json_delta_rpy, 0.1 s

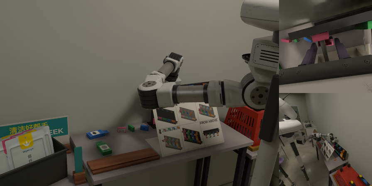R 781 -169 171, 28 -9 -96, -32 -95 0, 48. Base. Camera -145 892 702, 68 -65 -34, -68 -73 4

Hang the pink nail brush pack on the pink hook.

{"arm": {"position": {"x": 0.9, "y": -0.4, "z": 0.0}, "rotation": {"roll": 0.2, "pitch": 0.1, "yaw": -0.9}}}
